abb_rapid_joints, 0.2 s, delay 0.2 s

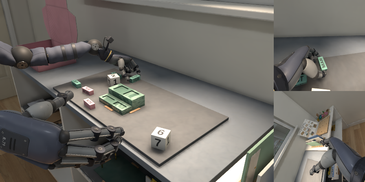R joints -17 21 98 142 73 -89 87, 245 -532 277, 96 22 -16, 17 -94 -29, 96, tips 15 -12 123, 21 106 124, 4 106 125, -13 107 122, -28 104 102. L joints 58 1 -33 41 48 -43 31, 770 -8 36, 5 -67 -74, -100 -8 0, 36, tips 15 -11 124, 15 -82 126, 6 -44 73, -10 -41 65, -21 -39 58. Torso joints 628. Camera 79 -845 487, 58 68 -44, 75 -66 -2
T_ROB_R: MoveAbsJ [-16.9,20.6,97.6,141.6,73.3,-89.4,87.0], vmax, fine, tool0;
T_ROB_R: g_MoveTo 96.0;
T_ROB_R: Set_thumb [14.9,-12.0,123.1];
T_ROB_R: Set_index [21.1,105.6,124.2];
T_ROB_R: Set_middle [3.9,106.3,125.3];
T_ROB_R: Set_ring [-12.6,106.7,121.6];
T_ROB_R: Set_little [-28.2,104.4,102.2];
T_ROB_L: MoveAbsJ [58.2,1.2,-33.0,40.9,48.3,-43.2,31.1], vmax, fine, tool0;
T_ROB_L: g_MoveTo 36.2;
T_ROB_L: Set_thumb [15.3,-11.5,124.4];
T_ROB_L: Set_index [15.5,-81.7,125.5];
T_ROB_L: Set_middle [6.1,-43.6,73.3];
T_ROB_L: Set_ring [-9.7,-40.5,65.0];
T_ROB_L: Set_little [-21.3,-39.4,58.5];
Set_torso [628.2];

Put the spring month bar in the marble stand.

T_ROB_L: MoveAbsJ [58.1,1.1,-33.0,40.5,48.2,-42.8,30.9], vmax, fine, tool0;
T_ROB_L: g_MoveTo 43.1;
T_ROB_L: Set_thumb [14.8,-7.4,124.3];
T_ROB_L: Set_index [15.0,-86.0,125.4];
T_ROB_L: Set_middle [6.1,-43.4,74.9];
T_ROB_L: Set_ring [-9.7,-40.8,66.1];
T_ROB_L: Set_little [-21.1,-39.6,59.5];
